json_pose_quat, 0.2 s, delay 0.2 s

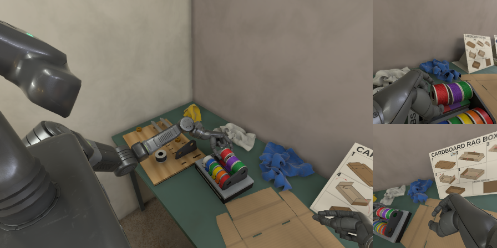R 520 -237 209, -5 78 -62, 95 -14 -26, 3, tips 15 33 124, 16 60 125, 6 44 74, -10 40 66, -21 39 60. L 578 157 108, 0 -71 -70, -98 14 -14, 33, tips 14 -14 124, 15 -80 126, 6 -45 63, -10 -43 56, -22 -42 51. Base. Camera 71 -235 741, 48 64 -60, 79 -61 -3
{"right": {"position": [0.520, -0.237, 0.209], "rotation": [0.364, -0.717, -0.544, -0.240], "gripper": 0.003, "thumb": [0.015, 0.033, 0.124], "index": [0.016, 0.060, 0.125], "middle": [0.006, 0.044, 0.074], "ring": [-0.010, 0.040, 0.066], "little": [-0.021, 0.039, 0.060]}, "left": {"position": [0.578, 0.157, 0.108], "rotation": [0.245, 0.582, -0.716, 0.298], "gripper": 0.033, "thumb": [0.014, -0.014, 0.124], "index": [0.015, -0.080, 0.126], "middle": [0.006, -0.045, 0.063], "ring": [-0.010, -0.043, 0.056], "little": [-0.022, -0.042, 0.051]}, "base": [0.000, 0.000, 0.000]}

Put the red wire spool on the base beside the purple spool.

{"right": {"position": [0.520, -0.237, 0.210], "little": [-0.021, 0.039, 0.059]}, "left": {"position": [0.576, 0.154, 0.108], "rotation": [0.247, 0.582, -0.715, 0.298], "gripper": 0.018, "thumb": [0.017, -0.038, 0.120], "index": [0.017, -0.056, 0.121], "middle": [0.006, -0.044, 0.063], "ring": [-0.010, -0.043, 0.055], "little": [-0.021, -0.041, 0.051]}}
